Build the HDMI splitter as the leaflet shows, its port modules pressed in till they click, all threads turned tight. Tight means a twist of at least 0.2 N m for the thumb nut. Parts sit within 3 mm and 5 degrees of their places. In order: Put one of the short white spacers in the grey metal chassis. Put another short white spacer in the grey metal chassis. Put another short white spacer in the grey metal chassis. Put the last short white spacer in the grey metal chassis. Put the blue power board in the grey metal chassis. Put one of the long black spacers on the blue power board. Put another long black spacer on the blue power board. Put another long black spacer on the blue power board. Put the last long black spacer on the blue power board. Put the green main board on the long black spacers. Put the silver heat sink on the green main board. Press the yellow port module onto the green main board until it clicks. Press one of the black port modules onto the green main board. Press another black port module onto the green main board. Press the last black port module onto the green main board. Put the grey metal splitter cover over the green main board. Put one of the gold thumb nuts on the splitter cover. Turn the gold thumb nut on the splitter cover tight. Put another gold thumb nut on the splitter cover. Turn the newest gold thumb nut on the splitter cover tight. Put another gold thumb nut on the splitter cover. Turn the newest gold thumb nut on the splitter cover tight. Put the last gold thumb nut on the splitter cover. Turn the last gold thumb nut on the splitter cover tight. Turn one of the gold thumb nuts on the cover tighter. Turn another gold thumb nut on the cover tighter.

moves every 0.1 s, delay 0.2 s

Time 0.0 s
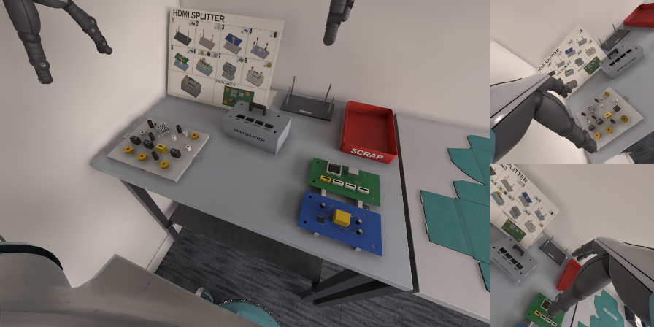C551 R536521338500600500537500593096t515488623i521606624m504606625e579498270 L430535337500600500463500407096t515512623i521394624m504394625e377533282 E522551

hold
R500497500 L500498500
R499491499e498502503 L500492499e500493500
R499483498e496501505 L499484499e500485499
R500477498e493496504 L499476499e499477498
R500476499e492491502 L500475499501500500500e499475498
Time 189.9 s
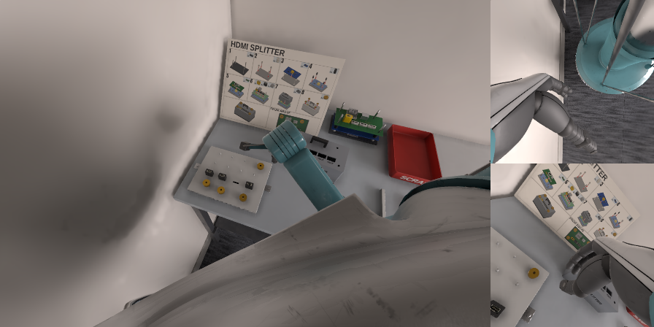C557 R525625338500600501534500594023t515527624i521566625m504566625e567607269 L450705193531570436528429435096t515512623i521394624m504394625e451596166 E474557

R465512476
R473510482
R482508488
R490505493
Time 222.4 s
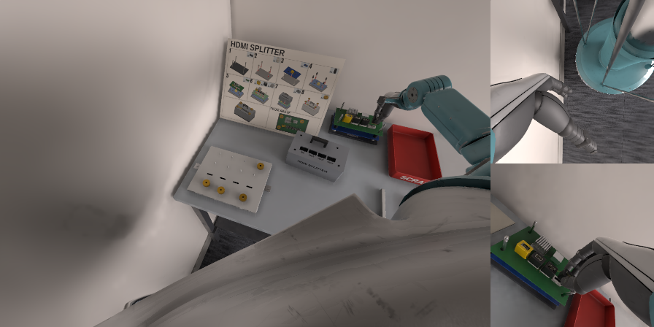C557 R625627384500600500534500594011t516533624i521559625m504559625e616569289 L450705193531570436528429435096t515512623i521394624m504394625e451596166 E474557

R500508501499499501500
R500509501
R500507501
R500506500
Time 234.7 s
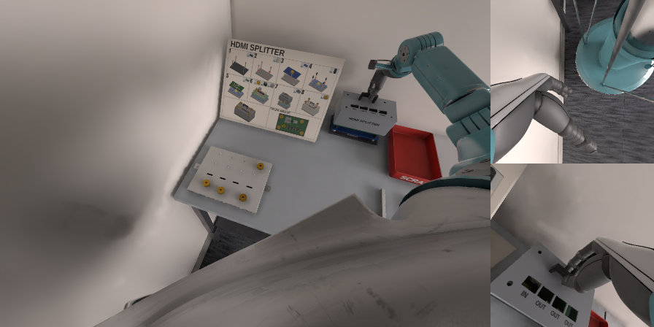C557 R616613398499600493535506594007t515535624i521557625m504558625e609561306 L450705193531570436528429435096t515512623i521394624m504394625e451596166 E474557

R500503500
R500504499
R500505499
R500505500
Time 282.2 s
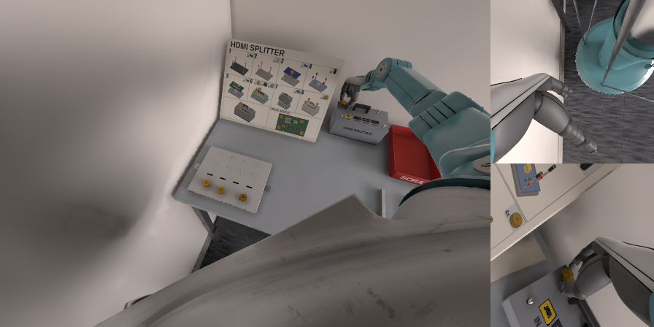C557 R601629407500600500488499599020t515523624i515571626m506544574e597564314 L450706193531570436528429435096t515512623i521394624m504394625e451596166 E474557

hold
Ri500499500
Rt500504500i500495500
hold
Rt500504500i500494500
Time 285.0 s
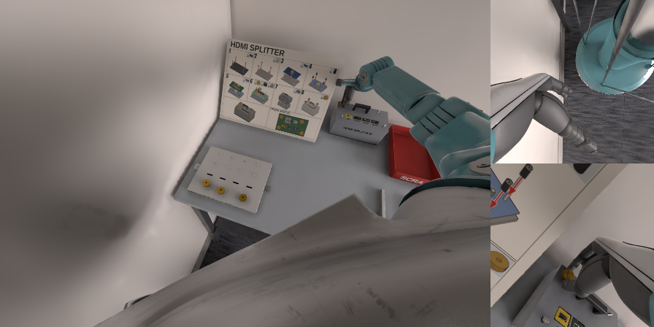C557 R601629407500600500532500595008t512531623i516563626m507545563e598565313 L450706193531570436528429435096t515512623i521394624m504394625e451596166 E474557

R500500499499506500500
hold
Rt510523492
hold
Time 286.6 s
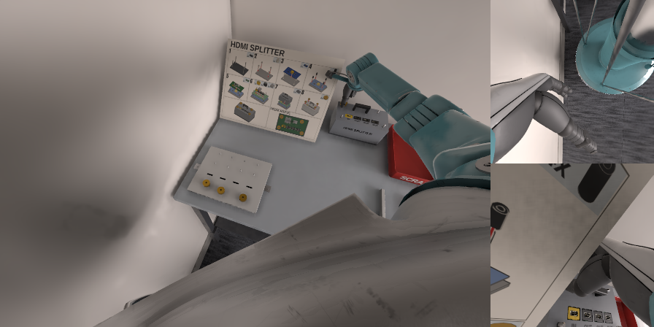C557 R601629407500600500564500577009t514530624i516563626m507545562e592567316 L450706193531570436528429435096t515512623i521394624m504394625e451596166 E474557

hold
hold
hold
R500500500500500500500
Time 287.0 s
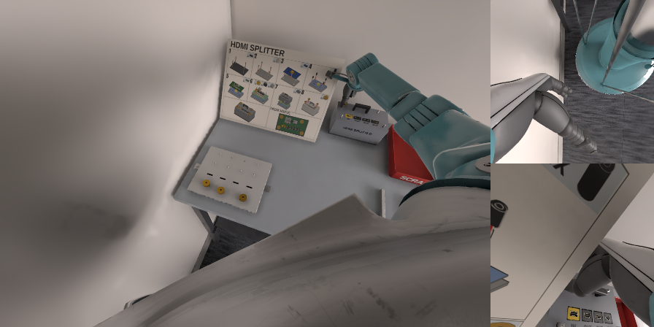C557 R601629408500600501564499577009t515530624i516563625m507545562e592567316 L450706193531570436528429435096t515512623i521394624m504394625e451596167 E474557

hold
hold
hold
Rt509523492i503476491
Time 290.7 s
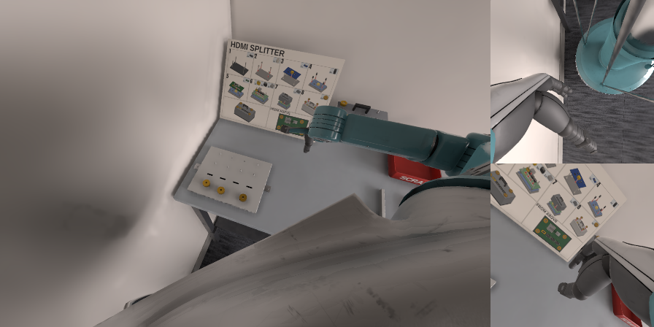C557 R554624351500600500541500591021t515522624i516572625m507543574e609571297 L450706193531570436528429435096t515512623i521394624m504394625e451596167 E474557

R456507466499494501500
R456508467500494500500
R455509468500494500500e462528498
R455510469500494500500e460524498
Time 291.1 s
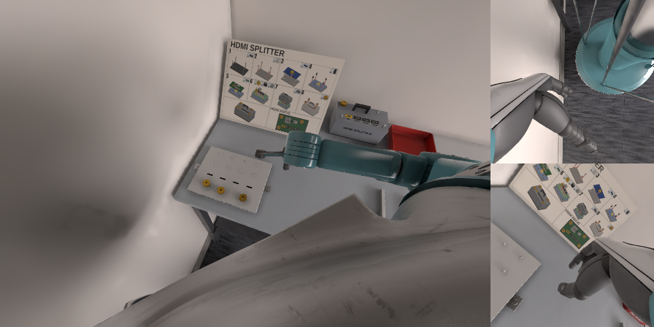C557 R533627334500600500531500595021t515522624i516572625m507543574e598584296 L450706193531570436528429435096t515512623i521394624m504394625e451596167 E474557

R455511471500494500500
R459511475499494500500
R465511480499495500500
R475509487500497500500
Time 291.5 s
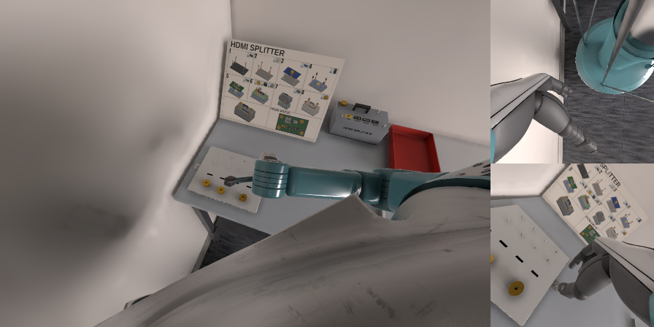C557 R514631321500600500522499597021t515522624i516572625m507543574e581595295 L450705193531570436528429435096t515512623i521394624m504394625e451596166 E474557

R484506492
R492503496500499501500
hold
R500500500
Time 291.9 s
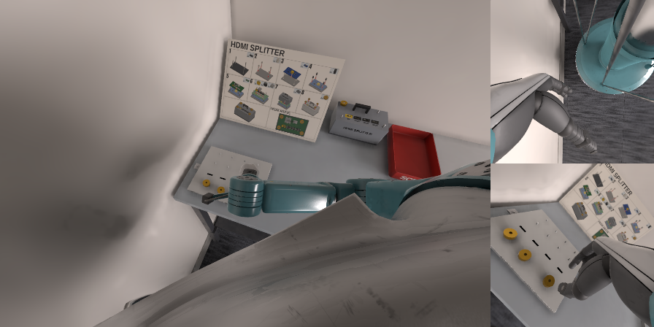C557 R504634315501600500518500598021t515522624i516572625m507543574e570599292 L450706193531570436528429435096t515512623i521394624m504394625e451596167 E474557

hold
R500501500
R498509499
R496517499
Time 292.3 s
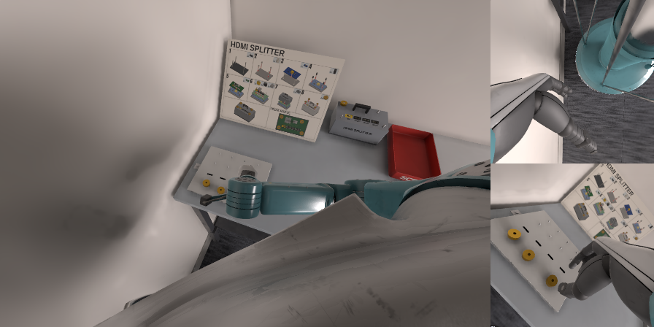C557 R502634314500600500517500599021t515522624i516572625m507543574e570599292 L450706193531570436528429435096t515512623i521394624m504394625e451596166 E474557

R496524499e499501497
R498526499
R500523499
R500516499
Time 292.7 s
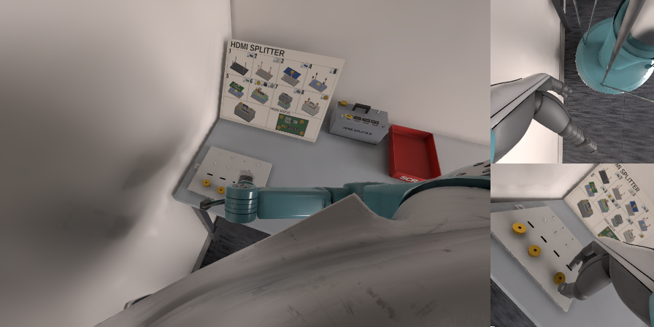C557 R501641314500600500517500599021t515522624i516572625m507543574e570600291 L450706193531570436528429435096t515512623i521394624m504394625e451596167 E474557

R499508500
R500503500
hold
hold
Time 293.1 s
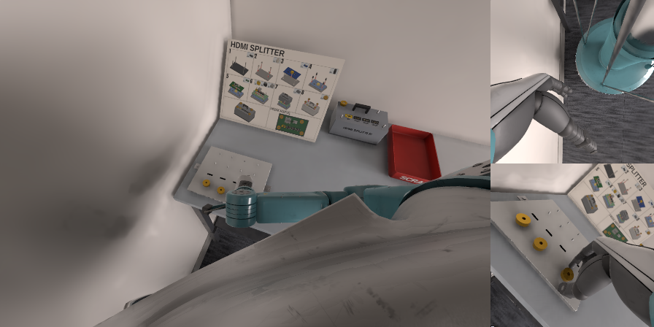C557 R501648314500600500517500599021t515522624i516572625m507543574e570601289 L450706193531570436528429435096t515512623i521394624m504394625e451596167 E474557

R500500500t500504500i499497500
hold
Rt500504500
Rt500503500i500497500
Rt500503500i500496500
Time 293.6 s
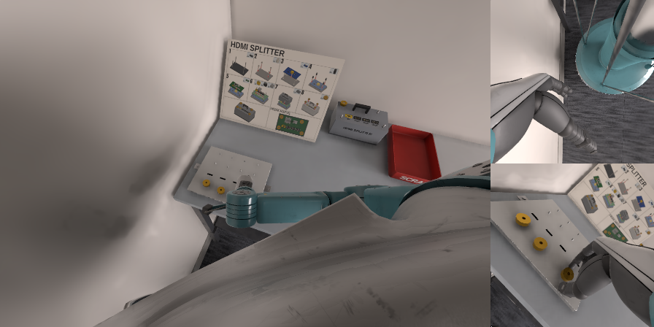C557 R501648314500600500517500599018t515524624i515571625m507543574e570601289 L450706193531570436528429435096t515512623i521394624m504394625e451596167 E474557

hold
Rt500503500i500496500
Ri500496500
Rt500503500
Rt500501500
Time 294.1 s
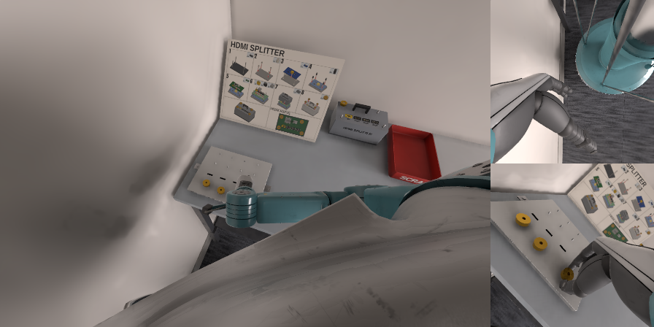C557 R501648314500600500517500599012t515528624i515567625m507543574e570601289 L450706193531570436528429435096t515512623i521394624m504394625e451596167 E474557

Rt500506498i501494498m500500498
Rt501509497i502490497m500500497
R500495500m500500497
R500484500t500509498m500500497
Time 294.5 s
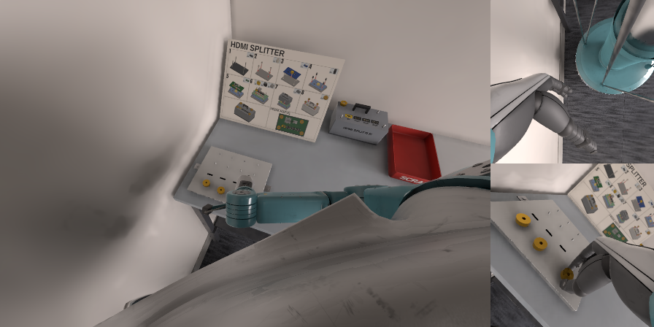C557 R501648314500600500517500599010t515529624i515565625m507543574e570601289 L450706193531570436528429435096t515512623i521394624m504394625e451596167 E474557

R503472507m500500497
R508464517500502500500t501509498m500500497e502492516
R516462526500503500500m500500497e508488520
R526465531499503499500e518485519
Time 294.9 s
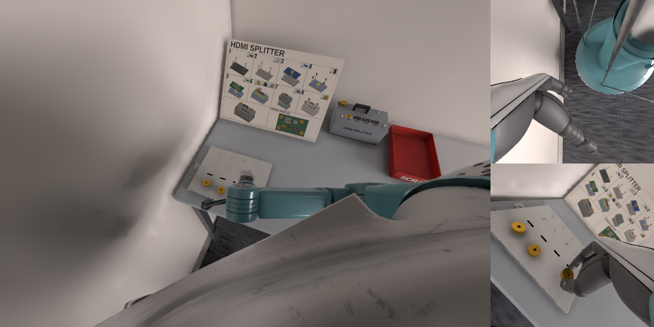C557 R502640316500600500517500598009t515530624i516564625m507544569e570600290 L450706193531570436528429435096t515512623i521394624m504394625e451596167 E474557

R535471533499503499500m500500497e527482516
R539476534500504500500e534479513
R542481534501504500500m500500497e537477509
R544484534501503500500e539475506
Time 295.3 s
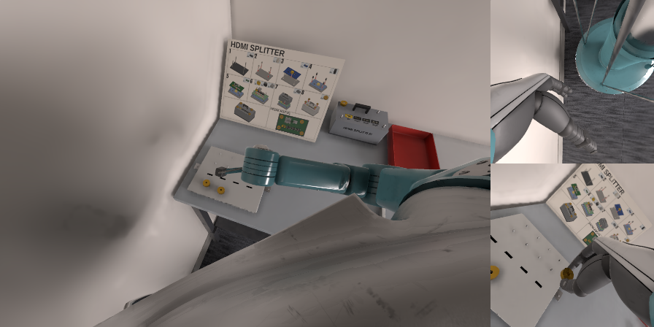C557 R513626328500600499522501598009t515530624i516564625m507544566e578594298 L450706193531570436528429435096t515512623i521394624m504394625e451596167 E474557

R545487533500503500500e540473503
R546489532500504500500m500501499e538470501
R547490532500504499500
R548491531500503499500
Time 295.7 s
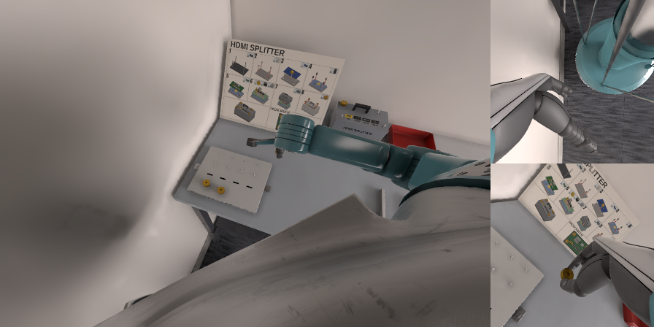C557 R532620343500600500527500596009t515530624i516564625m507544564e594583301 L450706193531570436528429435096t515512623i521394624m504394625e451596166 E474557

R548493531500503500500
R548494530501504500500
R548495530501504500500
R549496530500504500500
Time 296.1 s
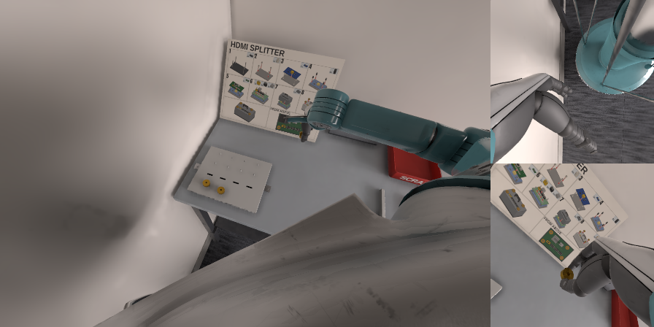C557 R552616356500600499532501595009t515530624i516564625m507545563e609569300 L450706193531570436528429435096t515512623i521394624m504394625e451596167 E474557

R549496530500503500500e517462498
R549497529500503500500
R550498529501504500500
R550499528501504500500
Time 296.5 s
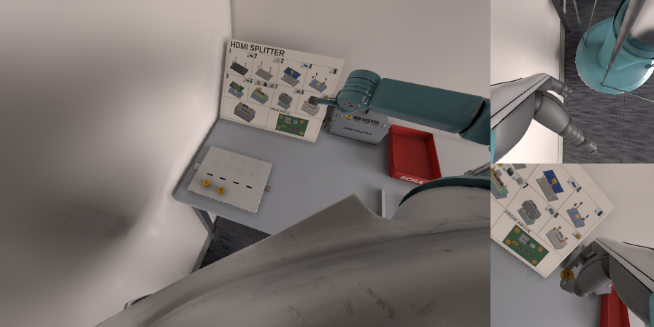C557 R570615367500600499536501593009t515530624i516564625m507545563e617554298 L450706193531570436528429435096t515512623i521394624m504394625e451596167 E474557

R550500527500503499500
R551501527500503499500
R551502527501504500500
R551503525501504500500
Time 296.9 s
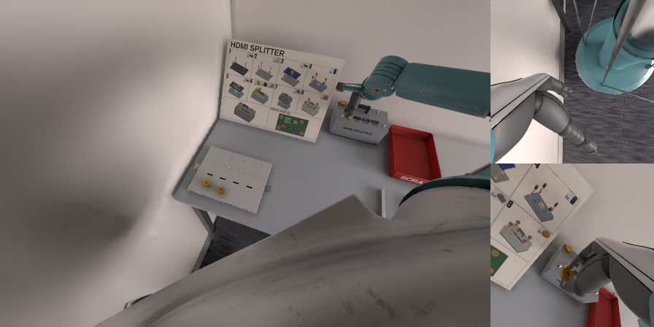C557 R591615379500600499541501591009t515530624i516564625m507545563e620545298 L450706193531570436528429435096t515512623i521394624m504394625e451596167 E474557

R551505524500503500500t503509498
R552507523500503499500
R549510518500503499500
R544513511501503499500
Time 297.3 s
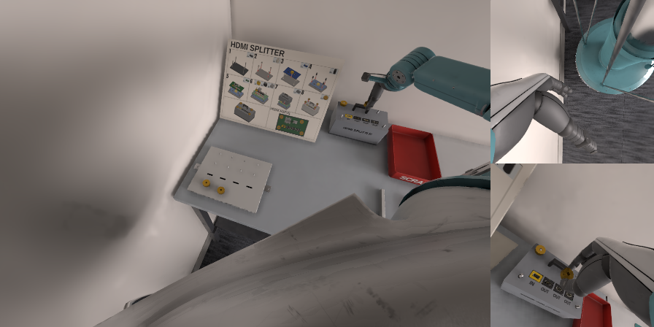C557 R613616390500600500545501589009t516530624i516564625m507545563e619549299 L450706193531570436528429435096t515512623i521394624m504394625e451596167 E474557

R533514505501503499500
R520514501
R509511499t500509498
hold
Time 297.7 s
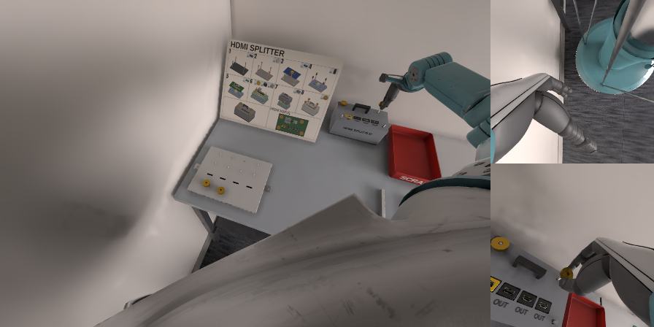C557 R632621395500600500549500587009t518530624i516564625m507545563e613557303 L450706193531570436528429435096t515512623i521394624m504394625e451596167 E474557

hold
hold
hold
hold
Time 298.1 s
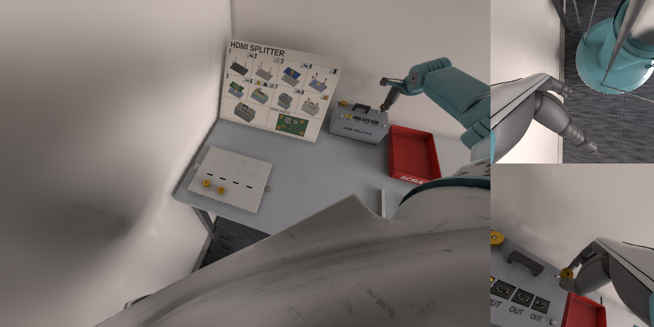C557 R634623395500600500549500587009t517530624i516564625m507545563e612558303 L450706193531570436528429435096t515512623i521394624m504394625e451596167 E474557

R500501501
R499503502499500501500
R498505502
R498505502
R499505502
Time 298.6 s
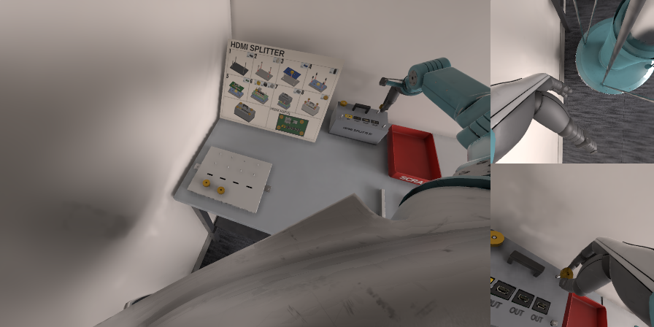C557 R633624395500600499549501587009t517530624i516564625m507545563e611559304 L450706193531570436528429435096t515512623i521394624m504394625e451596167 E474557

R499504502
R499503501499500501500
R500503500
R500503500500500500500
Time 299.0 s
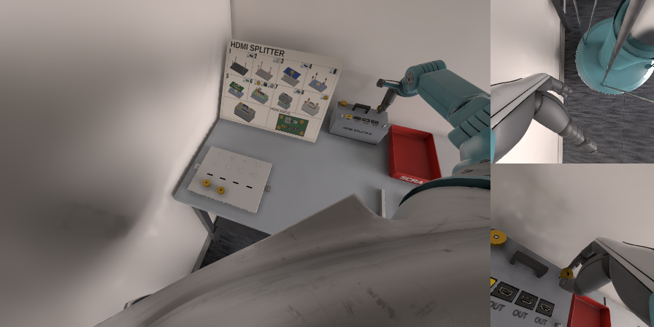C557 R633626396500600499549501587009t517530624i516564625m507545563e609560305 L450706193531570436528429435096t515512623i521394624m504394625e451596167 E474557

R500504500t499509498
R500505500
R500505500
R500504500
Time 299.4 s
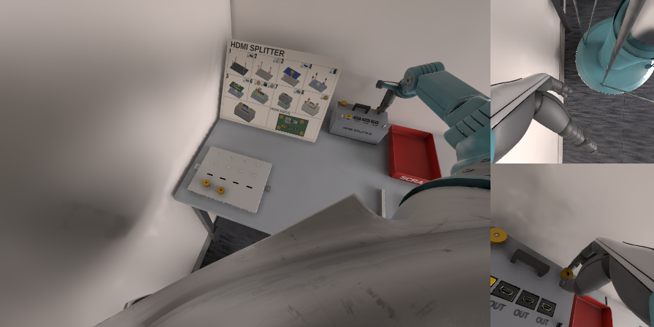C557 R633628396499600499549502587009t516530624i516564625m507545563e608561306 L450706193531570436528429435096t515512623i521394624m504394625e451596167 E474557

hold
hold
hold
R500501500e498506499
Re495511499
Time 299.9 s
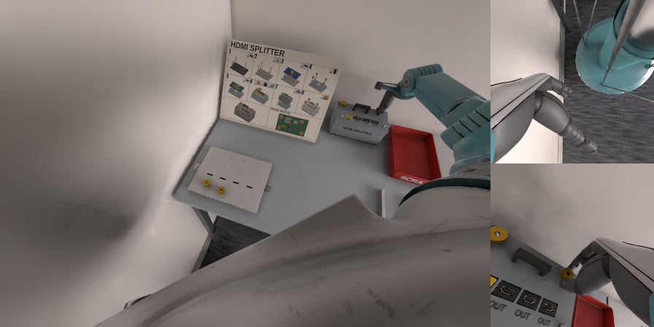C557 R633629396499600499549501587009t516530624i516564625m507545563e608562307 L450706193531570436528429435096t515512623i521394624m504394625e451596167 E474557

Re493513499
Re492513500
Re491513500
Re490512501
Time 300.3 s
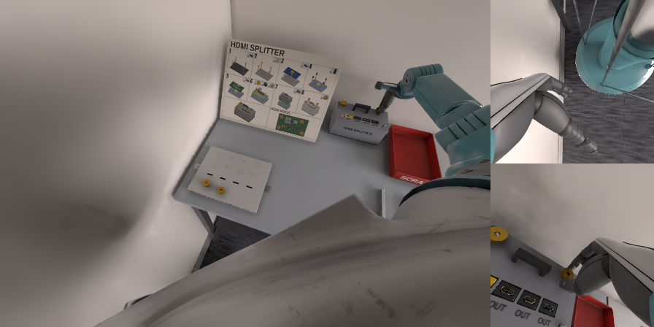C557 R633628396499600499549502587010t516530624i516564625m507545563e606565306 L450706193531570436528429435096t515512623i521394624m504394625e451596167 E474557

Re489512502
Re490510502
hold
hold
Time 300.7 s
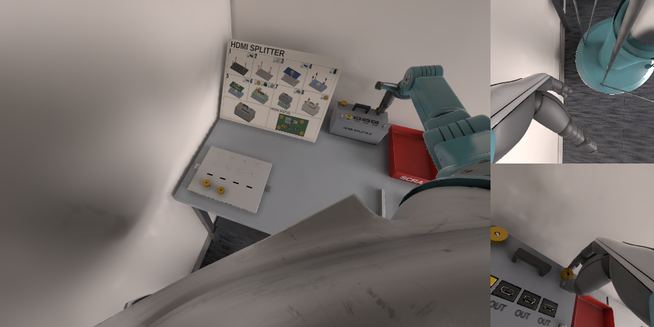C557 R633629396499600499549502587009t516530624i516564625m507545563e602570306 L450706193531570436528429435096t515512623i521394624m504394625e451596167 E474557

Rt501509498i501493499
Rt500504499i500497499
Rt500499500i500500499
Ri500501500
Rt500498500i500502500
Rt500498500i500502500
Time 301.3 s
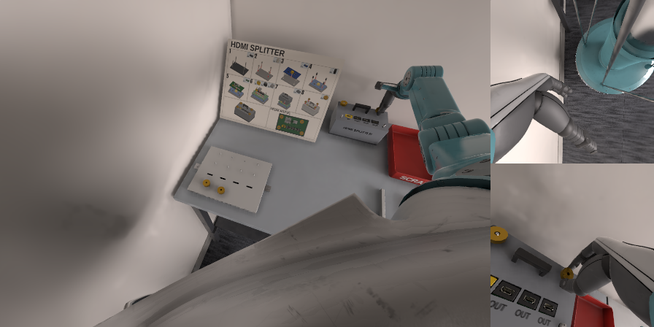C557 R633629396499600499549502587010t516529624i516565625m507545563e601571307 L450706193531570436528429435096t515512623i521394624m504394625e451596167 E474557

R500500500t500498500i500502500
Rt500497500i500501500m500500501
Rm500499505
R504500499i500501500m500500506
R510499496m499500506
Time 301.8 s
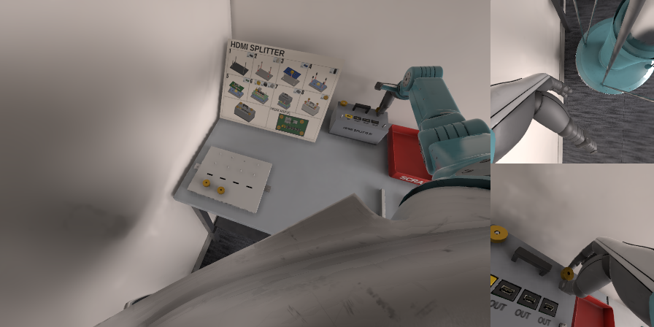C557 R633629396499600499549502587015t516526624i516567625m507545563e601571306 L450706193531570436528429435096t515512623i521394624m504394625e451596167 E474557

R512499498i500501501m499500506
R510499503t499500500m500499504
R501500507m500499503
R493500507m500500502
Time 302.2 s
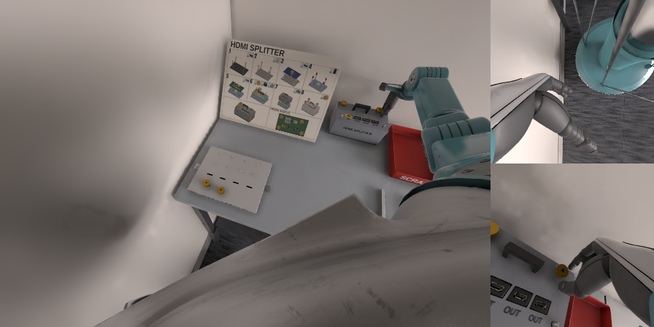C557 R636629395499600499549502587017t516525624i516569625m506544571e601570307 L450706193531570436528429435096t515512623i521394624m504394625e451596167 E474557

R488500507
R488500509
R490500512t504501500
R492500514t505504500
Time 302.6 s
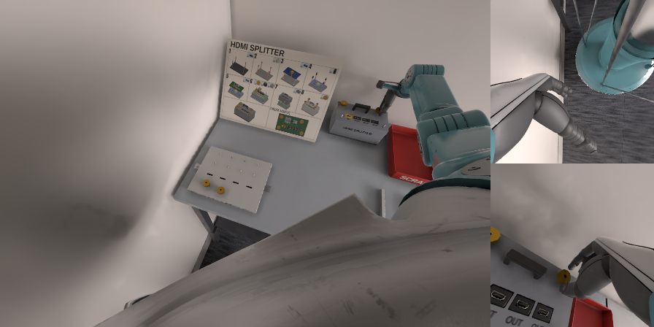C557 R634629398499600498549502587019t512522624i516569626m506543574e599569310 L450706193531570436528429435096t515512623i521394624m504394625e451596167 E474557

R492500505t506507500
R490500490t504510499
R490500479t502508499
R497499482t499501500i499500500
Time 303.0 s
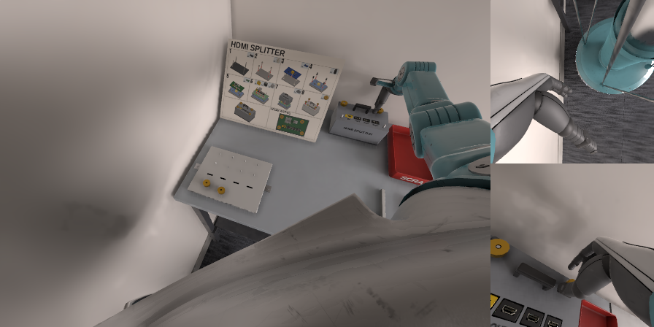C557 R631629401499600499549502587020t516521625i516569626m506544574e596568313 L450706193531570436528429435096t515512623i521394624m504394625e451596166 E474557

R506500490t498498500
R512501492
R514501489
R510501486i500495499
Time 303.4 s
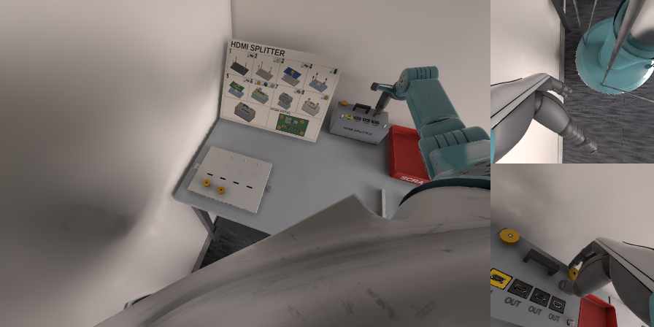C557 R630629395499600499549501587017t516525624i515572626m506544574e602574303 L450706192531570436528429435096t515512623i521394624m504394625e451596166 E474557

R507501488i500493498
R509501504i501492498
R513501520i501493498
R506500521i500499500
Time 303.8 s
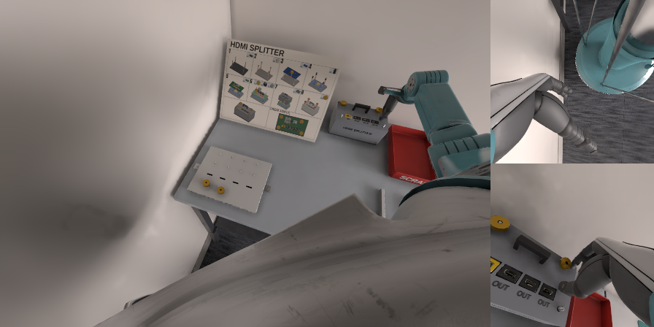C557 R634629391499600499549501587017t515524624i515570625m506544574e605574300 L450706193531570436528429435096t515512623i521394624m504394625e451596167 E474557

R494500512i500502501
R489500508
R488500510
R490500513t503502500
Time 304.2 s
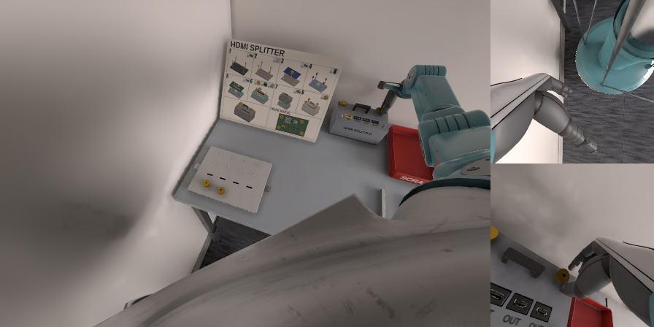C557 R635629397499600498549502587017t514524624i515568625m506544574e600569309 L450706193531570436528429435096t515512623i521394624m504394625e451596166 E474557

R492500513
R492500501t505508499
R490500487t503510499
R491501479
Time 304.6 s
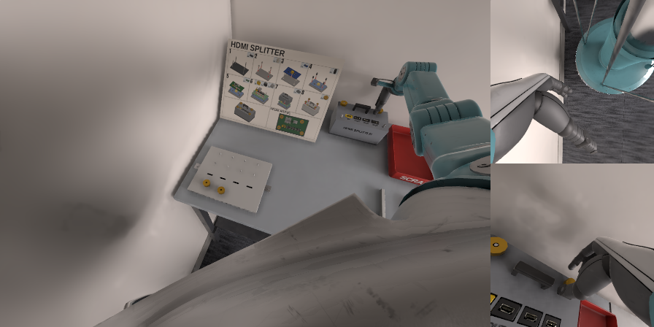C557 R631629402499600498549502587022t515519625i515569625m506544574e596567314 L450706193531570436528429435096t515512623i521394624m504394625e451596167 E474557

R499499484t499501500
R508500491t499498500
R513501491
R513501488t499498500
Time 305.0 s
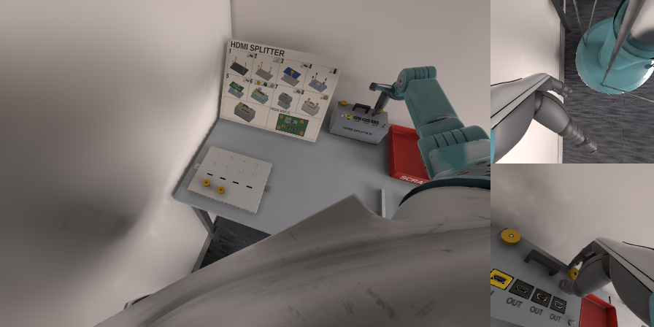C557 R628629396499600499549501587015t517527624i516571626m506544574e601574304 L450706193531570436528429435096t515512623i521394624m504394625e451596167 E474557

R509501486i499494499
R506501492i499492499
R510501508i500491498
R512500521
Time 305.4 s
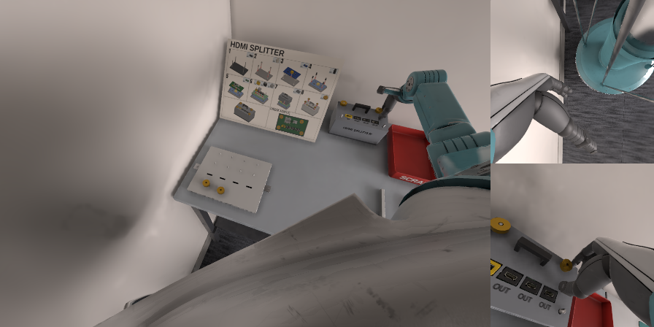C557 R633629392499600499549501587019t515525624i515574626m506544574e604574300 L450706193531570436528429435096t515512623i521394624m504394625e451596167 E474557

R504499519i500498500
R493500511i500502501
R488500508i500503501
R488500510
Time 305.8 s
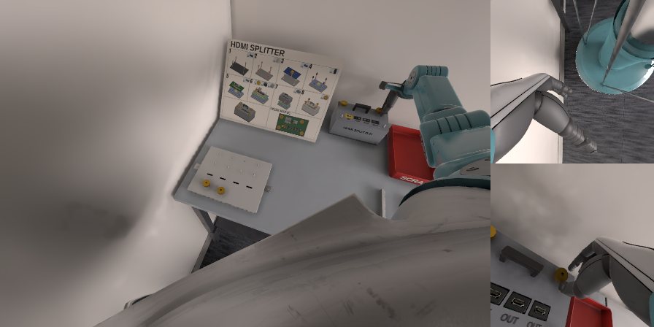C557 R636629397499600498549502587016t514524624i515567625m506544574e600569309 L450706192531570436528429435096t515512623i521394624m504394625e451596166 E474557

R491500513t504503500
R492500511t505506500
R491500499t505509500
R489501485t503509499
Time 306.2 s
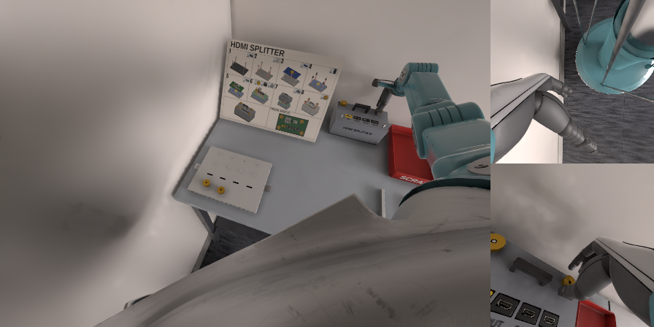C557 R632629401499600498549502587024t513517625i515569625m506544574e597567313 L450706193531570436528429435096t515512623i521394624m504394625e451596167 E474557

R492501479t500504499
R502499485t499500500
R509500491t498498500
R513501491
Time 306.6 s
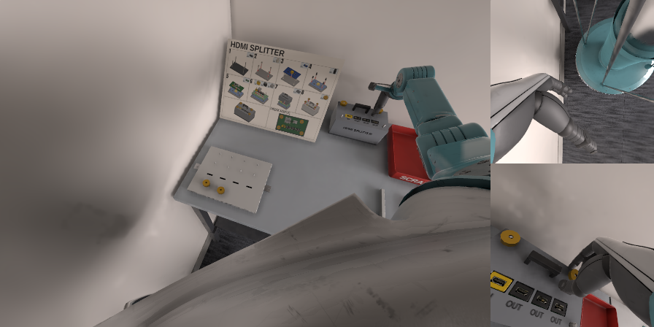C557 R628629396499600499549501587015t517527624i515571626m506544574e601573305 L450706193531570436528429435096t515512623i521394624m504394625e451596167 E474557

R511501488i500495499
R508501486i500493499
R507501494i500492499
R511501511i501491499
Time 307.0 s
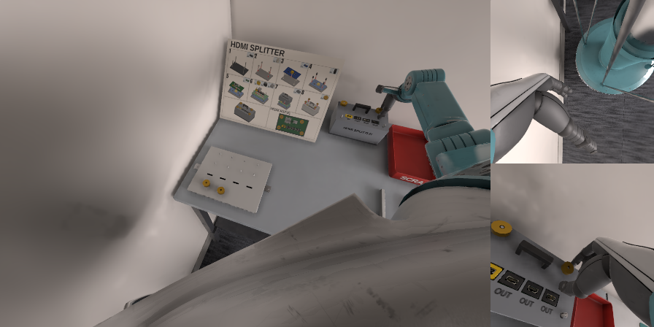C557 R632629393499600499549501587019t515525624i515575626m506544574e604573301 L450706193531570436528429435096t515512623i521394624m504394625e451596166 E474557

R511500522
R501499518i500499500
R491500510i500502500
R488500507t501500500i500503500
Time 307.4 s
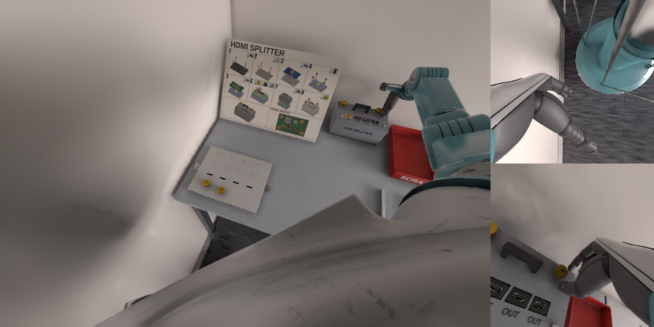C557 R636629396499600499549502587015t515525624i516566625m506544574e602570307 L450706193531570436528429435096t515512623i521394624m504394625e451596166 E474557

R489500511
R491500514t504502500
R492500510t505506500
R491500496t505509499
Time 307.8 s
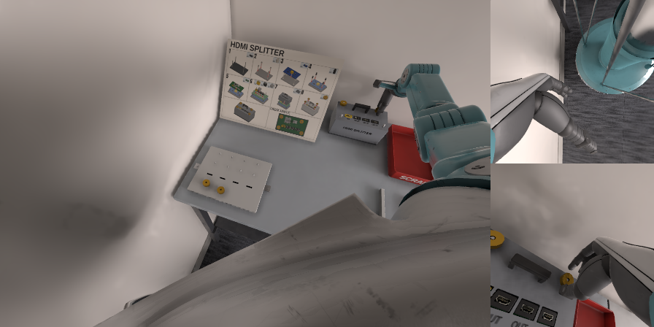C557 R633629399499600498549502587021t511520625i516568625m506544574e598568312 L450706193531570436528429435096t515512623i521394624m504394625e451596167 E474557

R490501482t503509499
R494501479t500502500
R503500487t498499500
R510500492
